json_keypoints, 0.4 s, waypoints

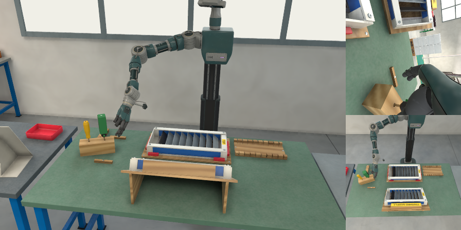R 613 -514 127, 19 -54 -82, 94 34 0, 96, tips 15 -9 124, 23 102 125, 6 102 125, -10 40 66, -22 39 59. Base. Camera 2033 -22 926, -89 -11 -43, -13 99 0
{"arm": {"points": [589.7, -449.5, 225.4, 558.3, -533.8, 127.1, 667.3, -494.6, 127.0], "thumb": [14.9, -8.7, 124.0], "index": [23.5, 102.5, 125.0], "middle": [6.0, 101.8, 125.1], "ring": [-9.7, 39.9, 66.0], "little": [-21.6, 38.6, 59.5]}, "base": [0.0, 0.0, 0.000]}

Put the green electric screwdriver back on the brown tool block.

{"arm": {"points": [596.1, -459.2, 192.7, 564.1, -543.1, 94.3, 673.0, -504.9, 94.1], "thumb": [14.9, -8.9, 124.4], "index": [23.4, 101.8, 124.9], "middle": [5.9, 102.0, 125.0], "ring": [-9.7, 40.0, 65.5], "little": [-21.5, 38.6, 59.5]}, "base": [0.1, 0.0, 0.000]}
